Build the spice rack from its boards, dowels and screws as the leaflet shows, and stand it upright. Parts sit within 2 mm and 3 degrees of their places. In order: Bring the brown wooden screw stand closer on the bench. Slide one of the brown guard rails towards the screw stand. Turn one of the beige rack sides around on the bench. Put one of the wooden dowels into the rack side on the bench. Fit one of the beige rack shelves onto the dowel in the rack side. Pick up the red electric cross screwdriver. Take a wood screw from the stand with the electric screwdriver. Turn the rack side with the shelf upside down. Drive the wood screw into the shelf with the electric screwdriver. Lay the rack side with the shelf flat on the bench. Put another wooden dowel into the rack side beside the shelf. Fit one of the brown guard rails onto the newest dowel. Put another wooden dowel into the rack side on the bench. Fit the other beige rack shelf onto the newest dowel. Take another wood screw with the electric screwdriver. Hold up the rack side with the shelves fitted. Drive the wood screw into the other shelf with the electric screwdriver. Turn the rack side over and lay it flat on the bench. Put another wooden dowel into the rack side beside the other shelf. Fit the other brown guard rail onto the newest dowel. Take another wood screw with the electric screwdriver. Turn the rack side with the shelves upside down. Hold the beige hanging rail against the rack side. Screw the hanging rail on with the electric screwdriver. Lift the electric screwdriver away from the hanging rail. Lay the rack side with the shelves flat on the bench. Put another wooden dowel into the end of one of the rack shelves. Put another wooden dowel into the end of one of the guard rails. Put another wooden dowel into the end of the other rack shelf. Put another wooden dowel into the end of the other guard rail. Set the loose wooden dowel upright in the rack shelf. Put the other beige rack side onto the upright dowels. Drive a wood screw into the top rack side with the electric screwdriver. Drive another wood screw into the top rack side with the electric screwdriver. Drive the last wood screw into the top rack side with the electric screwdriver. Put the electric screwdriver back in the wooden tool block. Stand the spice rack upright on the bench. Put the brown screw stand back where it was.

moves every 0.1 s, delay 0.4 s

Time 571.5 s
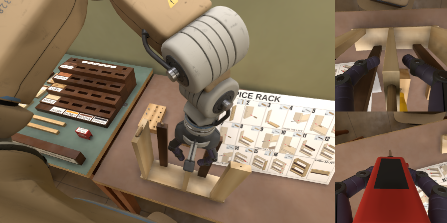C549 R598585263500600500415500552035t500473645i500524646e622509217 L517607298500600500404500528033t500525646i500476646e477509323

L498510500
L498512500
L498513500
L498514500
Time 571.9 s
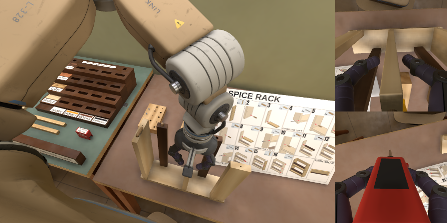C549 R598585264500600500415500552035t500473645i500524646e622509218 L517611299500600500404500528033t500525646i500476646e479511324

L497515500
L497513499
hold
hold
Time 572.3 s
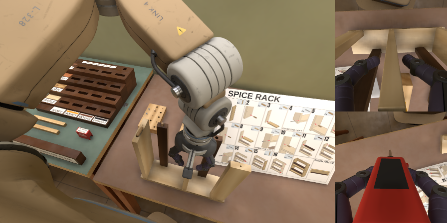C549 R598585264500600500415500552035t500473645i500524646e622509218 L517613299500600500404500528033t500525646i500476646e479513324

L497500500t500495500i500504500
L497485500
L498464499t500495500i500504500e487475493
L498447498t500496500i500504500e481465488
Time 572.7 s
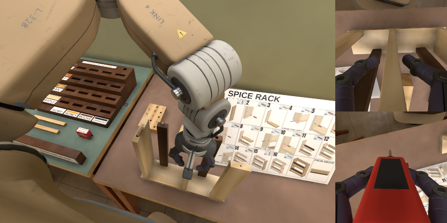C549 R598586264500600500415500552035t500473645i500524646e622509218 L518613299501600500404501528033t500525646i500476646e480513325

L498443498t500499500i500501500e479466487
L498448499500501500500t500495498i500506498e480472488
L498461502t500499500i500502500
L497475506500503500500t500497499i500504499
